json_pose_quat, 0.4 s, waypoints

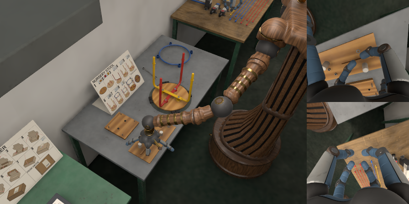R 540 -485 389, 0 0 -100, 43 -90 0, 40, tips 0 -30 179, 30 0 179, 0 30 179, -29 0 178. L 478 839 52, -1 -2 -100, -41 91 -1, 22, tips 0 21 163, 146 0 157, 0 -21 163, -145 0 158. Base. Camera -42 1617 1579, 35 -55 -75, -84 -54 1
{"right": {"position": [0.540, -0.485, 0.389], "rotation": [0.000, -0.975, -0.221, 0.001], "gripper": 0.040, "thumb": [0.000, -0.030, 0.179], "index": [0.030, 0.000, 0.179], "middle": [0.000, 0.030, 0.179], "ring": [-0.029, 0.000, 0.178]}, "left": {"position": [0.478, 0.839, 0.052], "rotation": [0.005, 0.208, -0.978, 0.008], "gripper": 0.022, "thumb": [0.000, 0.021, 0.163], "index": [0.146, 0.000, 0.157], "middle": [0.000, -0.021, 0.163], "ring": [-0.145, 0.000, 0.158]}, "base": [0.000, 0.000, 0.000]}

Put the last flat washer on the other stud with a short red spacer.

{"right": {"position": [0.539, -0.485, 0.389], "rotation": [0.001, -0.975, -0.221, 0.000], "middle": [0.000, 0.030, 0.178]}, "left": {"position": [0.478, 0.839, 0.007], "rotation": [0.003, 0.208, -0.978, 0.003], "index": [0.146, 0.000, 0.158], "ring": [-0.146, 0.000, 0.158]}}
